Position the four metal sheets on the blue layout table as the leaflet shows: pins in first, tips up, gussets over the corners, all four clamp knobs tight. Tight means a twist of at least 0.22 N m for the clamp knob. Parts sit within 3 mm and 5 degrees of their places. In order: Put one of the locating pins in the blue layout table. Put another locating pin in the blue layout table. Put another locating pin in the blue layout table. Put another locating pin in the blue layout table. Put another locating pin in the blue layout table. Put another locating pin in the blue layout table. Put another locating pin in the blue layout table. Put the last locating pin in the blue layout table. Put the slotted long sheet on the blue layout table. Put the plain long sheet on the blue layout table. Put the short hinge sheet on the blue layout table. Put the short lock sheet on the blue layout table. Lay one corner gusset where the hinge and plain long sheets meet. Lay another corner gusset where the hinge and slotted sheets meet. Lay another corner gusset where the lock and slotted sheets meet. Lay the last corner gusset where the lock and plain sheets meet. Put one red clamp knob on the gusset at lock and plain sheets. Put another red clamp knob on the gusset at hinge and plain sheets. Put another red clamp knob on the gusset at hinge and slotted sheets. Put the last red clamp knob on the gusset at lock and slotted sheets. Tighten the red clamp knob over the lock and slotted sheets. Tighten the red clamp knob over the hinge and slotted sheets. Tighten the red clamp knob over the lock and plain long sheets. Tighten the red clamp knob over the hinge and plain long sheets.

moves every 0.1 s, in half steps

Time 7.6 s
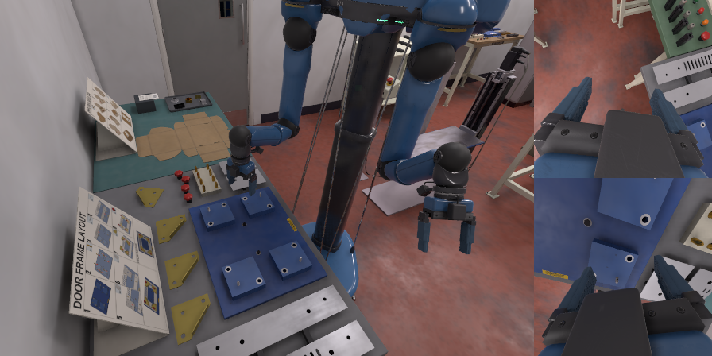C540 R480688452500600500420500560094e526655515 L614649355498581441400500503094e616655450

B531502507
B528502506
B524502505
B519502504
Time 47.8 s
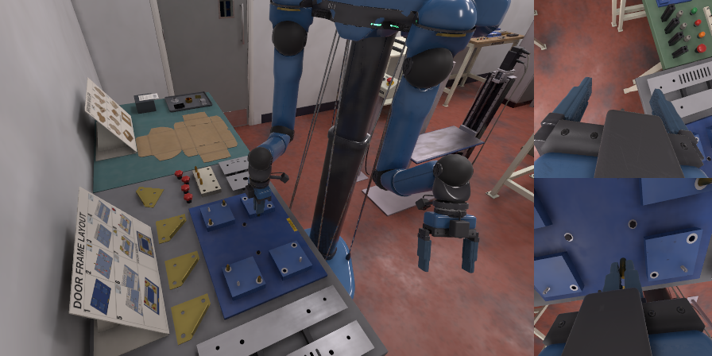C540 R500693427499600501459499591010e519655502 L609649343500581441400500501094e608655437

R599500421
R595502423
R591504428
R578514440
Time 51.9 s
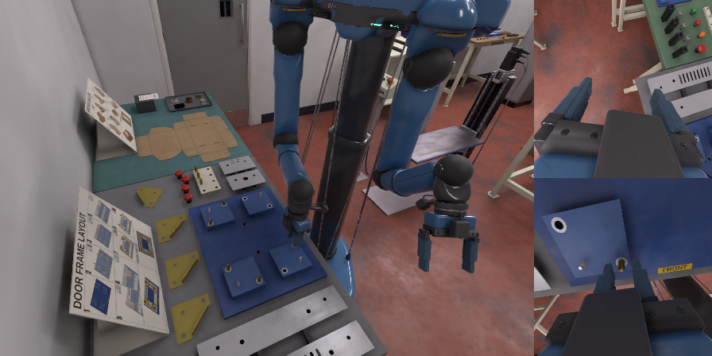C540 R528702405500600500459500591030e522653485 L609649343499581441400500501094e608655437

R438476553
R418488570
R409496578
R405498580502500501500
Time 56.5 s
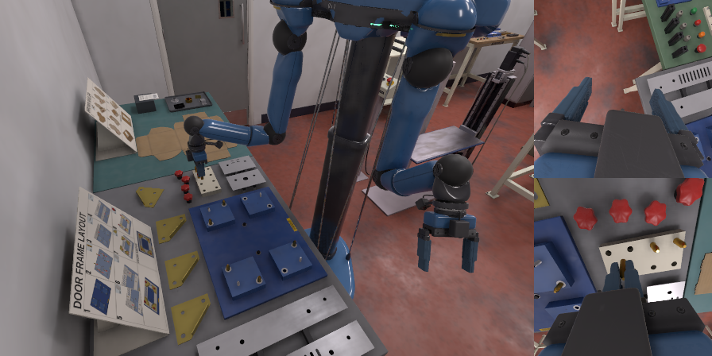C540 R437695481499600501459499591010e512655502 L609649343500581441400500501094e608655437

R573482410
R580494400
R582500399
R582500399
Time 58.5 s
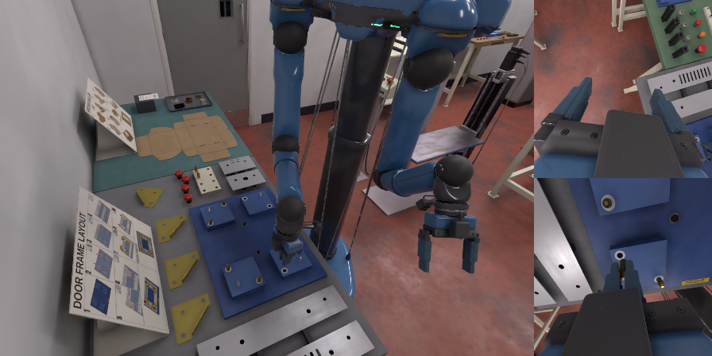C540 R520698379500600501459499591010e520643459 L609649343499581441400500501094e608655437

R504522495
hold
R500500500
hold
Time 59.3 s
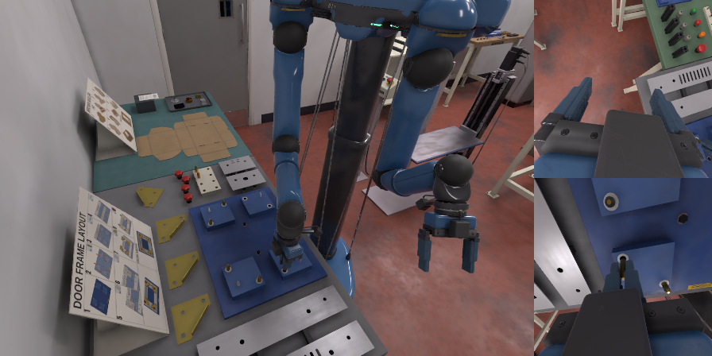C540 R520701378500600500459500591010e520642458 L609649343499581441400500501094e608655437

R500508500
R500510500
R500510500
R500510500
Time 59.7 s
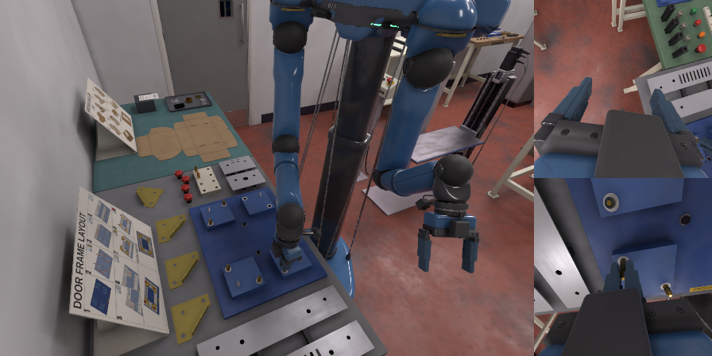C540 R520703378500600500459500591010e520642458 L609649343499581441400500501094e608655437

R500512500
R500510500
R500510500
R500510500
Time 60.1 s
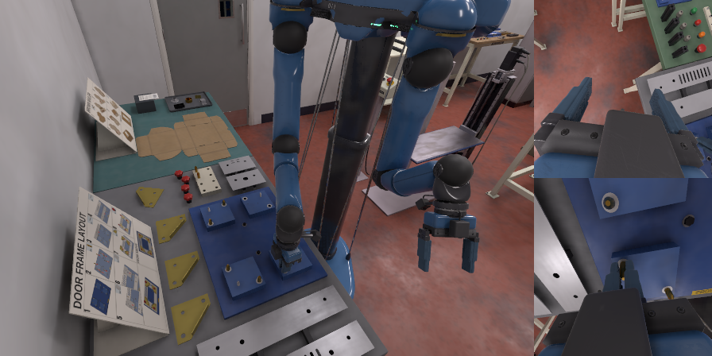C540 R520706378500600500459500591010e520642458 L609649343499581441400500501094e608655437

R500510500
R502510501
R502510501
R500510500
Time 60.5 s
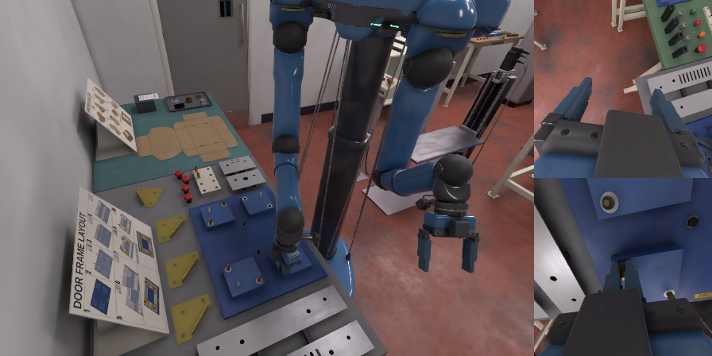C540 R520708378500600500459500591010e520642458 L609649343499581441400500501094e608655437

R500508500
hold
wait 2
R500502500500500500520
hold
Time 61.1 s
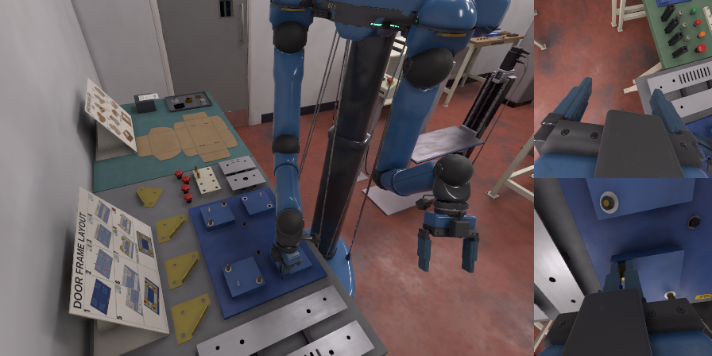C540 R520709378500600500459500591010e520642458 L609649343499581441400500501094e608655437

hold
R500500500
hold
R500494500
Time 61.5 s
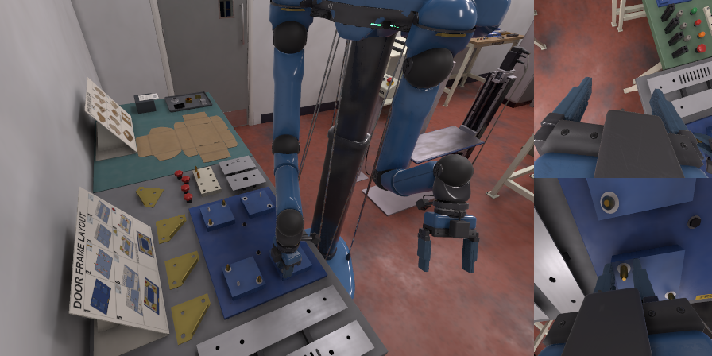C540 R520709378500600500459500591030e520642458 L609649343499581441400500501094e608655437

R500480503
R498464506
R484460523
R466464544
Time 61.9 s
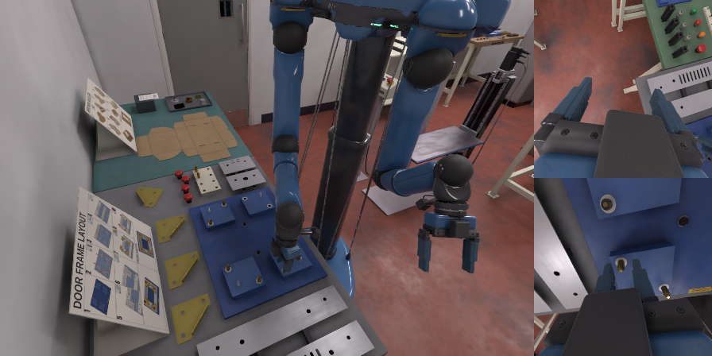C540 R518702380500600500459500591030e519644461 L609649343499581441400500501094e608655437

R446476572
R429488592
R420498602
R420500605
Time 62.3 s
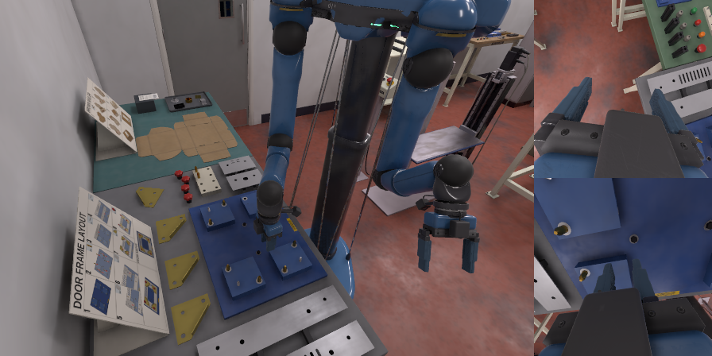C540 R504699399500600499459501591030e516651477 L609649343499581441400500501094e608655437

R420500605502500501500
R420500605
R420502605
R420502602
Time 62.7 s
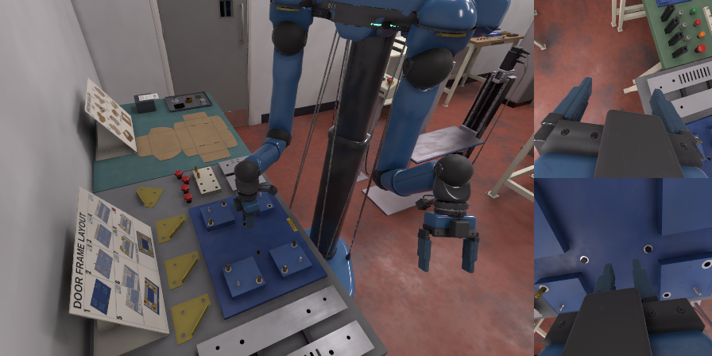C540 R486699422500600499459501591030e516654495 L609649343499581441400500501094e608655437

R420500605
R420500605
R420502605
R419500604
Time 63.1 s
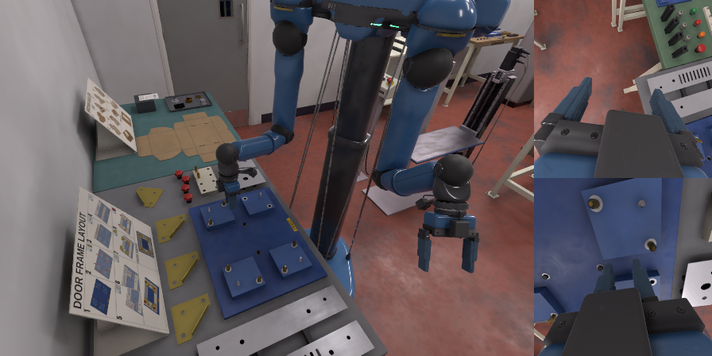C540 R469699445501600499459501591030e520655504 L609649343499581441400500501094e608655437

R420500605
R420500605
R419500604
R419500604
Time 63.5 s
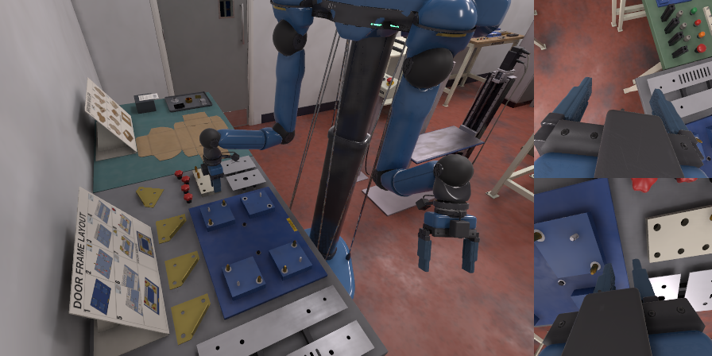C540 R451699467501600499459501591030e520655505 L609649343499581441400500501094e608655437

R417500606
R420502605
R429502595
R439504579
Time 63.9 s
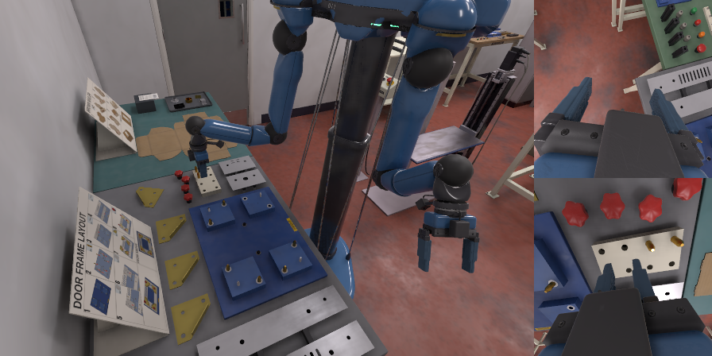C540 R434699489501600499459501591030e512655503 L609649343499581441400500501094e608655437

R457508555
R476510532
R490506515
hold
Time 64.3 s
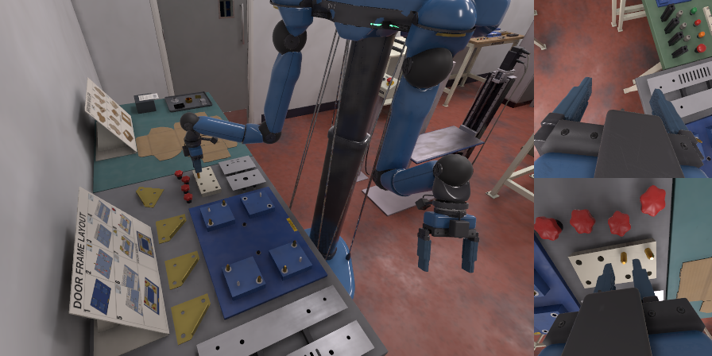C540 R428701497500600500459500591030e507654504 L609649343499581441400500501094e608655437

hold
hold
R498518499
R498538499
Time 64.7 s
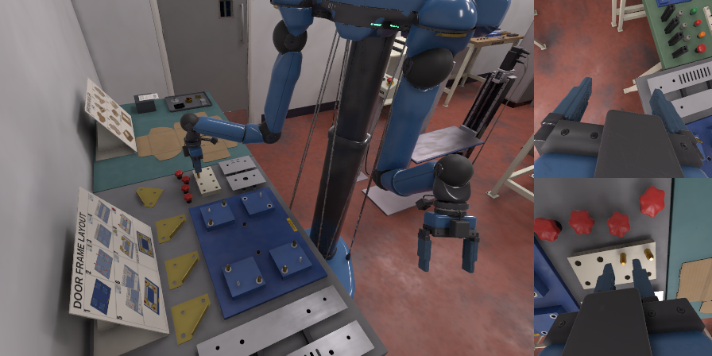C540 R428702497500600500459500591030e507654504 L609649343499581441400500501094e608655437

R499544502
R499540502
R500524500
hold
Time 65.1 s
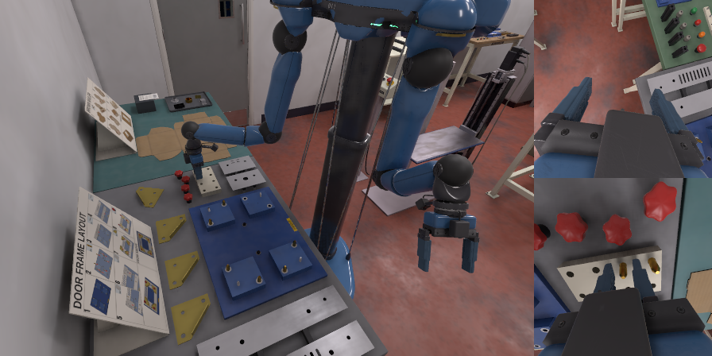C540 R428710497500600500459500591030e507654504 L609649343499581441400500501094e608655437

hold
R500500500500500500470
R500500500
hold
hold
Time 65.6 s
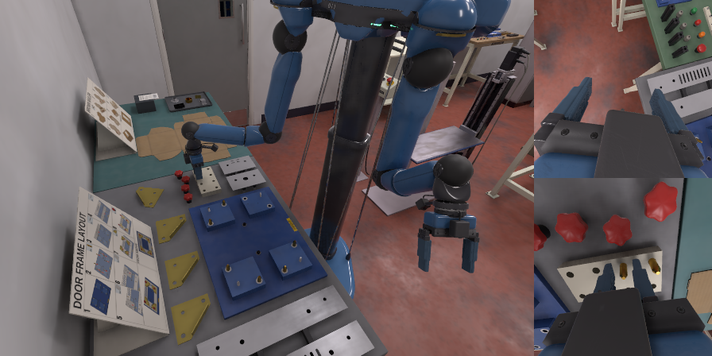C540 R428710497500600500459500591026e507654504 L609649343499581441400500501094e608655437

hold
hold
hold
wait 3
R500480500
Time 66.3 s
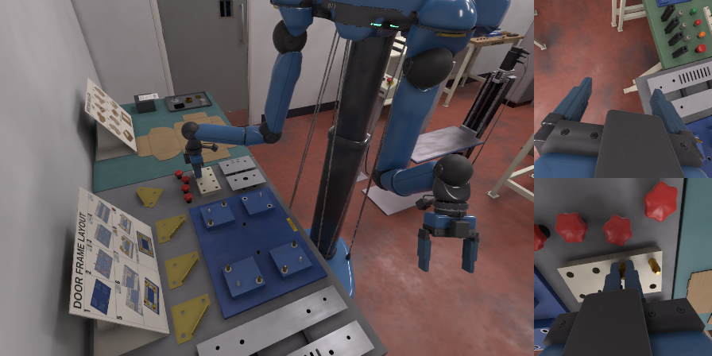C540 R428710497500600500459500591010e507654504 L609649343499581441400500501094e608655437

R503460500
R509440495
R522430487
R549440473500500500500
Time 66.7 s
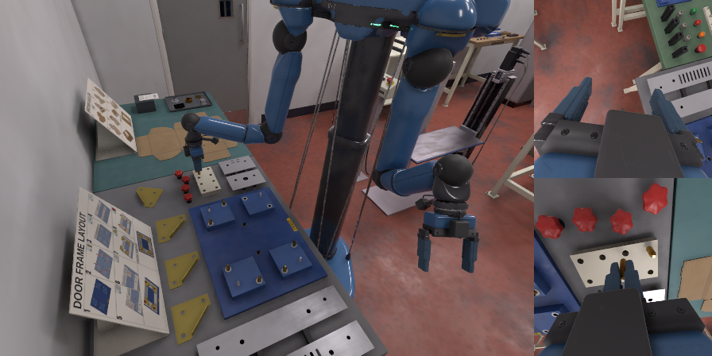C540 R430698496500600500459500591010e508654503 L609649343500581441400500501094e608655437

R577462457
R597482446
R608494439
R612500434
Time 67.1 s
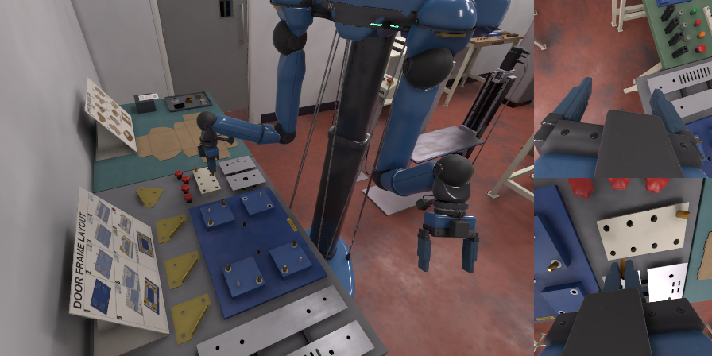C540 R450693485499600501459499591010e524655506 L609649343500581441400500501094e608655437

R612502434
R612502437
R612502437
R612502437
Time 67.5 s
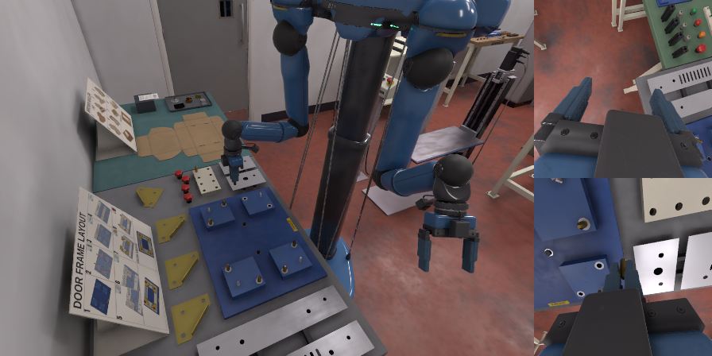C540 R475693471499600501459499591010e537653517 L609649343500581441400500501094e608655437

R611502436
R609504437
R605506439
R588516451
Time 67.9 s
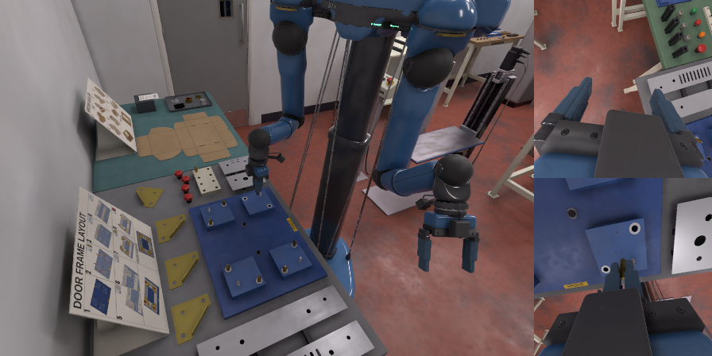C540 R498694457499600501459499591010e530651528 L609649343500581441400500501094e608655437

R566528461
R539536478
R518536491
R505522497
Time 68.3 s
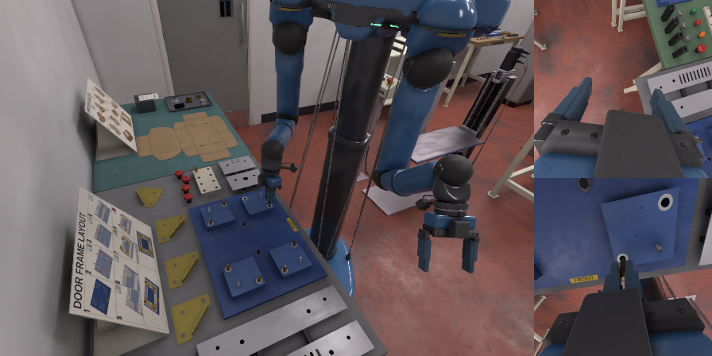C540 R508701452500600500459500591010e526652529 L609649343499581441400500501094e608655437

hold
R500500500
hold
hold
R500502500
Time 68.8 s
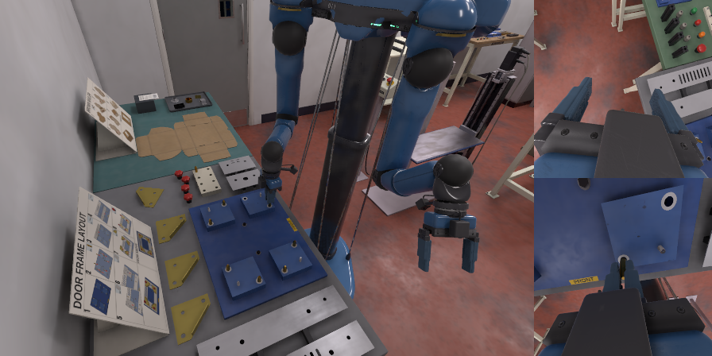C540 R508702451500600500459500591010e526652529 L609649343499581441400500501094e608655437

R499504502
R500506503
R502508501
R500510500
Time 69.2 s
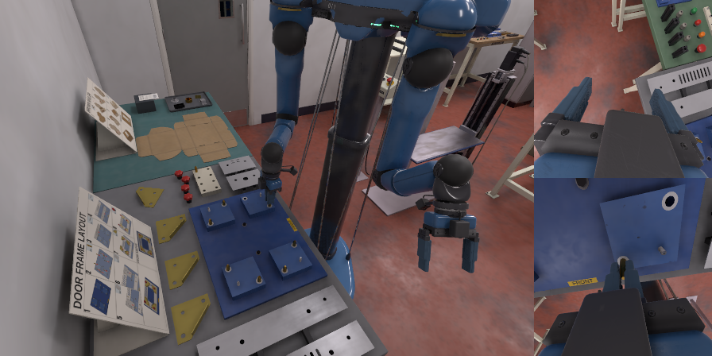C540 R508703452500600500459500591010e526651529 L609649343499581441400500501094e608655437

R500512500
R500510500
R500510500
R500510500
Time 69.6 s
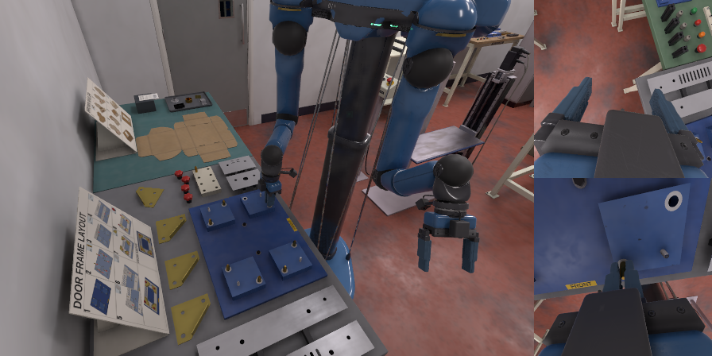C540 R508706452500600500459500591010e526651530 L609649343499581441400500501094e608655437

R500510500
R500510500
R500510500
R500510500
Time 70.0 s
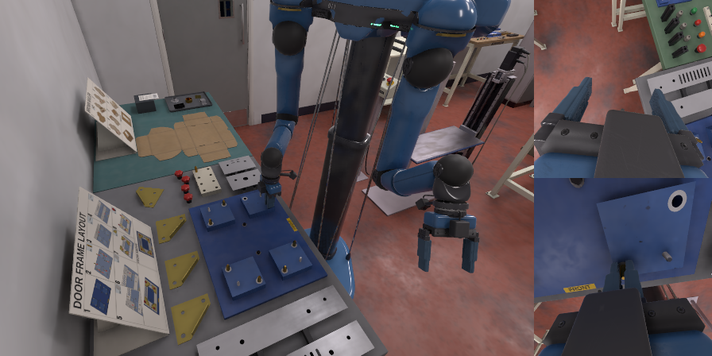C540 R508708452500600500459500591010e526651530 L609649343499581441400500501094e608655437

R500508500
hold
hold
hold
R500504500501500498520
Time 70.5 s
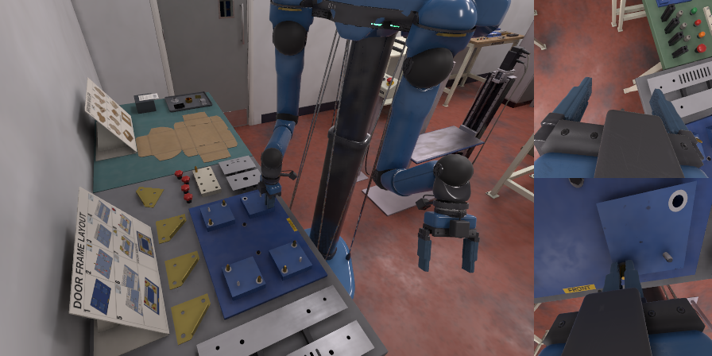C540 R508708452500600500459500591010e526651530 L609649343499581441400500501094e608655437

R500502500
hold
hold
R502498501
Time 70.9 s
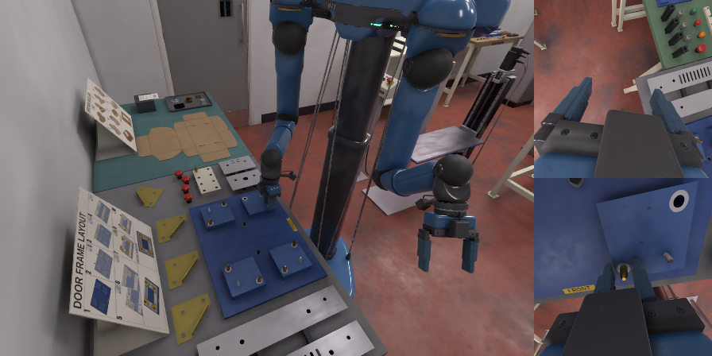C540 R508709452500600501459500591030e526652529 L609649343499581441400500501094e608655437

R502494501
R499480502
R493466502
R475460508
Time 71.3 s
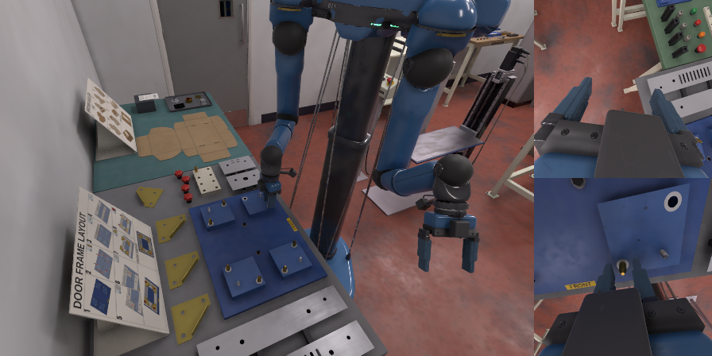C540 R507705452500600500459500591030e526651529 L609649343499581441400500501094e608655437

R453462516
R423476530
R399490541
R386498546
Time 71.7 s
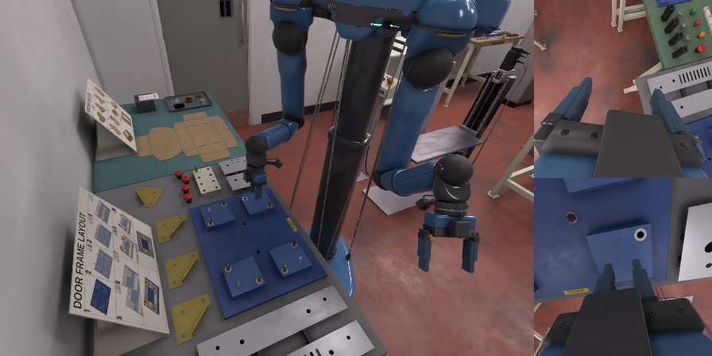C540 R491699458501600500459500591030e533652525 L609649343499581441400500501094e608655437

R384500549
R384500555
R388500560
R389502564
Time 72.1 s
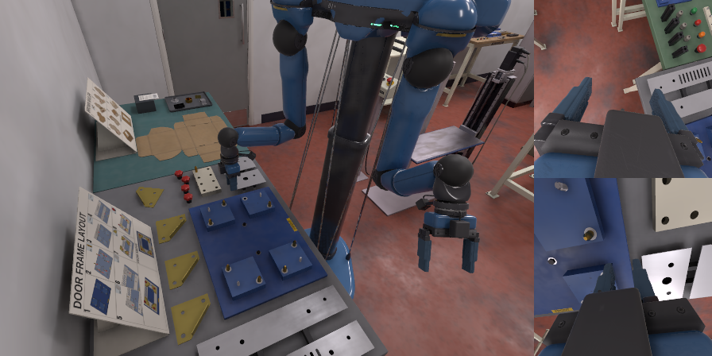C540 R466699470501600500459501591030e532654512 L609649343499581441400500501094e608655437

R393502569
R395500576
R399500580
R406500585
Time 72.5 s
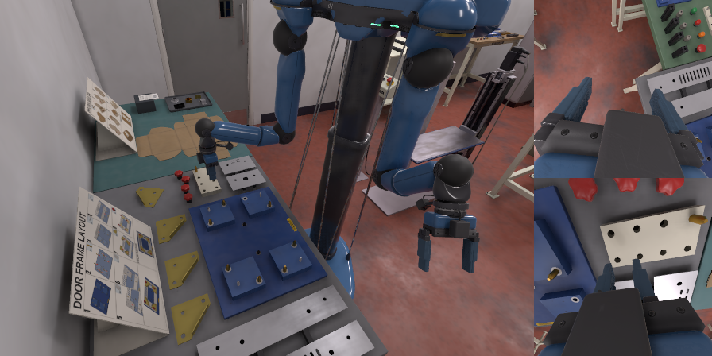C540 R443699486501600500459501591030e519655504 L609649343499581441400500501094e608655437

R413500589
R424500585
R439502577
R458506556
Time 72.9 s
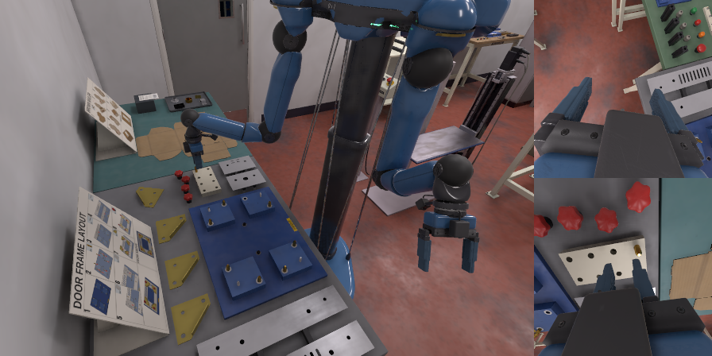C540 R427700504501600500459501591030e505654505 L609649343499581441400500501094e608655437

R476510532502502501500
R490508512
hold
hold
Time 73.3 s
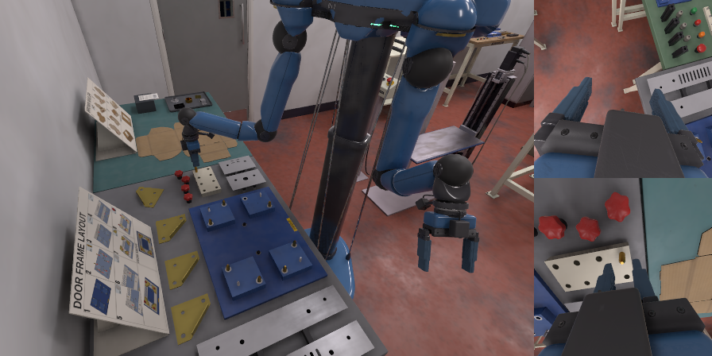C540 R423701509500600500459500591030e502653505 L609649343499581441400500501094e608655437

hold
R498518499
R497536497500498500500
R498542499
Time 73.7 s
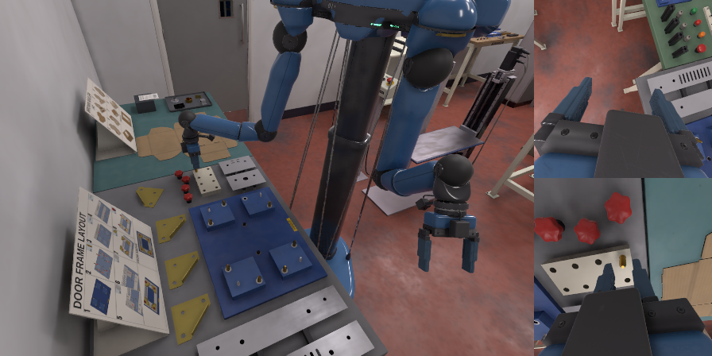C540 R423705508500600500459500591030e502653505 L609649343499581441400500501094e608655437

R498536499
R500522500
R500506500
hold
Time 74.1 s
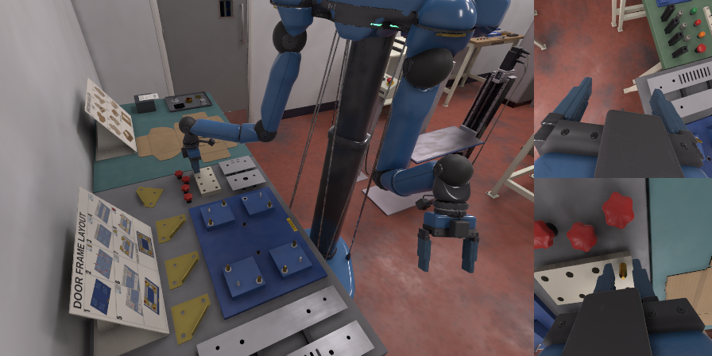C540 R423710508500600500459500591030e503653505 L609649343499581441400500501094e608655437

R501498498499500502470
hold
R500500500500500500500
hold
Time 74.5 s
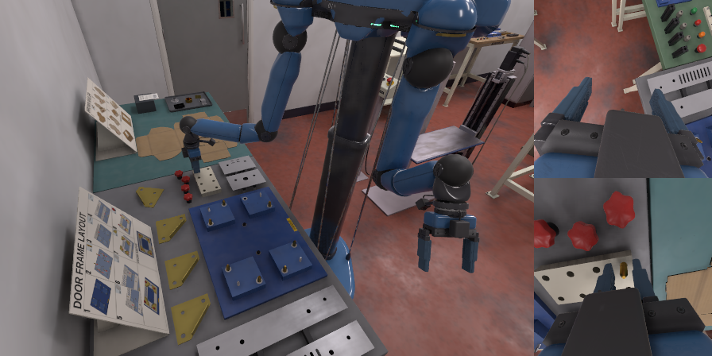C540 R423710508500600500459500591028e503653505 L609649343499581441400500501094e608655437

hold
hold
hold
hold
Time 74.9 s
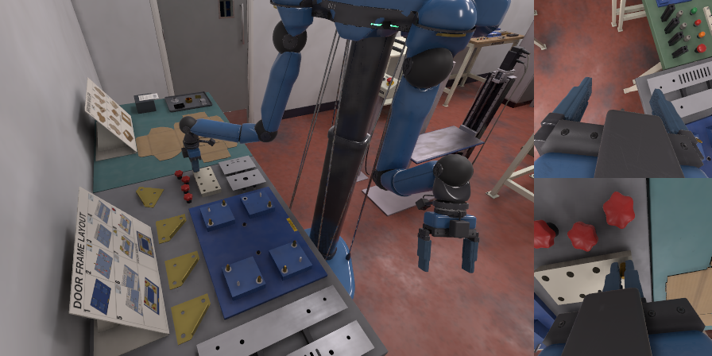C540 R423710508500600500459500591010e503653505 L609649343499581441400500501094e608655437

R500482500
R501460498
R507440495
R519430487
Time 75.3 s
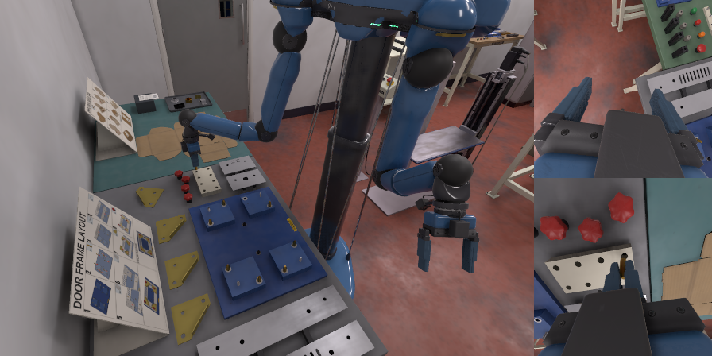C540 R424700507500600500459500591010e503653505 L609649343500581441400500501094e608655437

R542440468
R566460448
R583480434
R594494425
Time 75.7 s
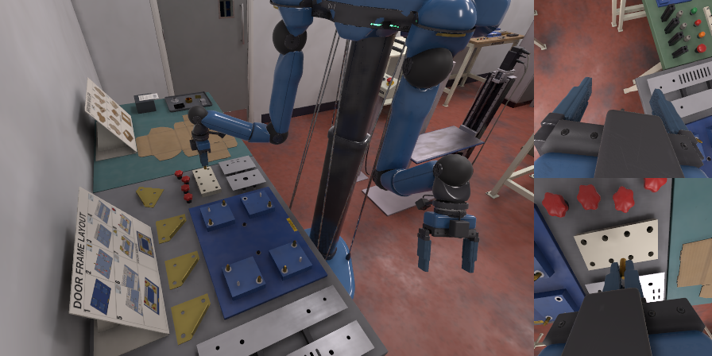C540 R439693495499600501459499591010e514655504 L609649343500581441400500501094e608655437

R599500421
R601502423
R601502423
R598502423
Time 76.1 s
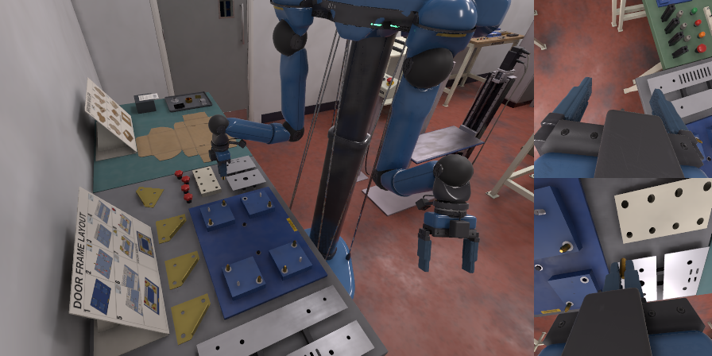C540 R461693478499600501459499591010e531654509 L609649343500581441400500501094e608655437

R597502424
R593506429
R576518441
R556528455
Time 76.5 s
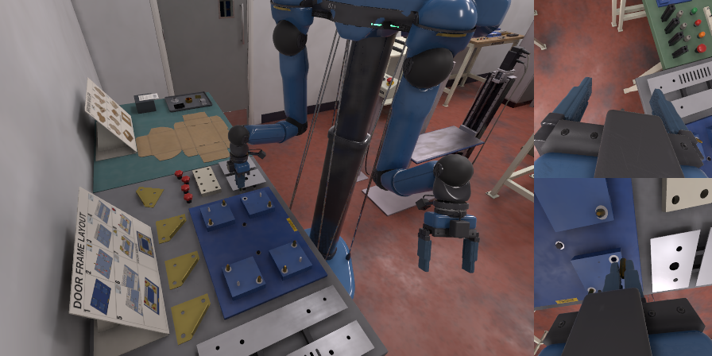C540 R479695464499600501459499591010e535653519 L609649343499581441400500501094e608655437

R535536474
R515536489
R504522495
hold
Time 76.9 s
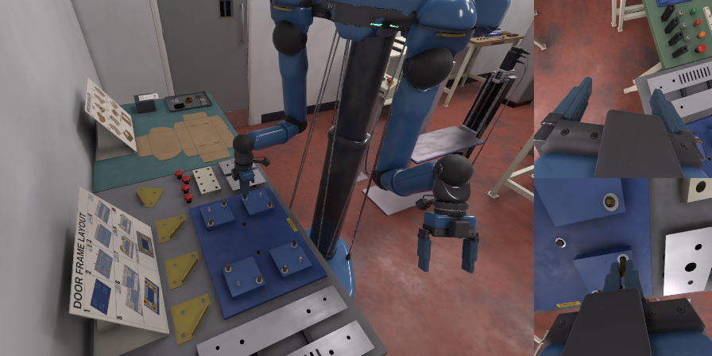C540 R483701461500600500459500591010e535652521 L609649343499581441400500501094e608655437

hold
R502500501
hold
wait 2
R498502499
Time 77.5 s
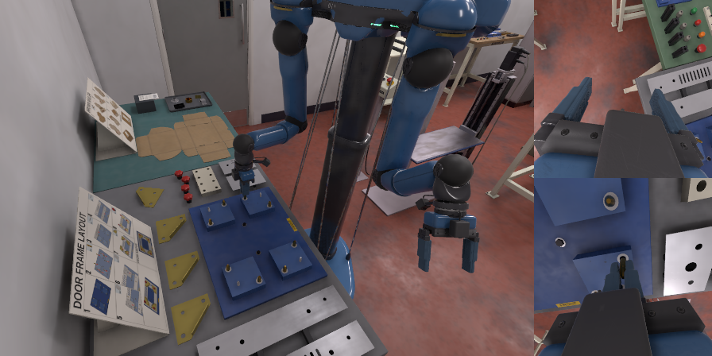C540 R483701462500600500459500591010e535652521 L609649343499581441400500501094e608655437

R498504499
R500508500
R500510500
R500510500
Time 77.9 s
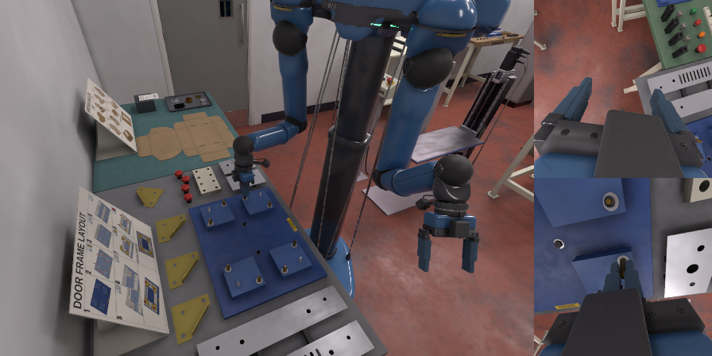C540 R483703461500600500459500591010e535652521 L609649343499581441400500501094e608655437

R500510500
R500510500
R500510500
R500510500
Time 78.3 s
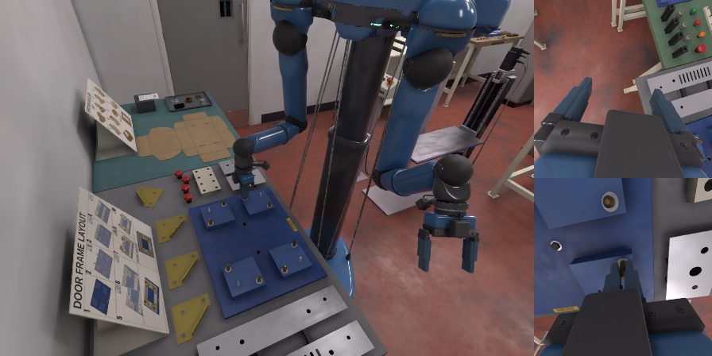C540 R483705461500600500459500591010e535652521 L609649343499581441400500501094e608655437

R500510500
R500510500
R500512500
R500512500
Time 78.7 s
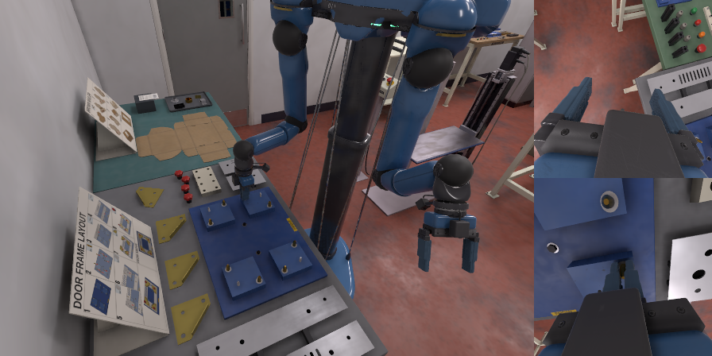C540 R483708461500600500459500591010e535652522 L609649343499581441400500501094e608655437

hold
R500504500
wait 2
R500504500500500500520
R500502500
